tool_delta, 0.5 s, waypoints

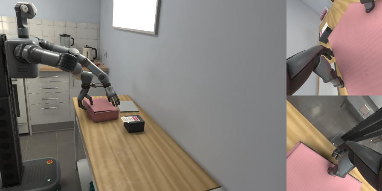R -361 594 1419, 42 88 24, -76 48 -44, 38, tips 17 19 124, 26 74 124, 6 74 124, -15 74 121. L -199 610 1556, 23 96 19, -57 -2 82, 86, tips 17 5 124, 28 -98 124, 6 -98 125, -17 -98 121. Base. Camera 1478, 3 32 95, 100 -9 0

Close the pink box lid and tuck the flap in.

R502505507500500500497t500503499i500499500m500500500r500500500 L500500500500500501499t500500500i500500500m500500500r500500500 B500500500
